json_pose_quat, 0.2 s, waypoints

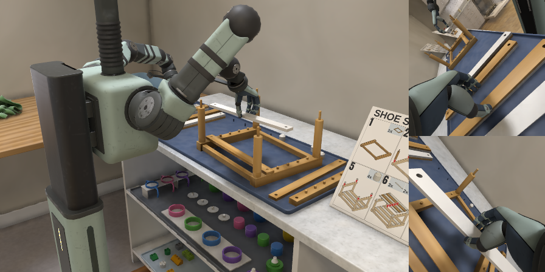R 470 -85 173, -1 5 -100, 100 7 -1, 25, tips 13 20 104, 18 58 105, 3 58 105, -11 58 102. L 525 431 67, -4 -1 -100, 1 100 -1, 41, tips 13 -12 104, 18 -66 105, 3 -66 105, -11 -67 102. Base. Camera -428 -1072 634, 55 75 -38, 80 -60 -2
{"right": {"position": [0.470, -0.085, 0.173], "rotation": [0.021, -0.681, -0.732, -0.012], "gripper": 0.025, "thumb": [0.013, 0.020, 0.104], "index": [0.018, 0.058, 0.105], "middle": [0.003, 0.058, 0.105], "ring": [-0.011, 0.058, 0.102]}, "left": {"position": [0.525, 0.431, 0.067], "rotation": [0.021, -0.006, -1.000, 0.004], "gripper": 0.041, "thumb": [0.013, -0.012, 0.104], "index": [0.018, -0.066, 0.105], "middle": [0.003, -0.066, 0.105], "ring": [-0.011, -0.067, 0.102]}, "base": [0.000, 0.000, 0.000]}

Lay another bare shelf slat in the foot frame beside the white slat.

{"right": {"position": [0.470, -0.084, 0.120], "rotation": [0.022, -0.716, -0.698, -0.014], "gripper": 0.010, "thumb": [0.013, 0.038, 0.099], "index": [0.018, 0.048, 0.103], "middle": [0.003, 0.054, 0.104], "ring": [-0.011, 0.055, 0.101]}}
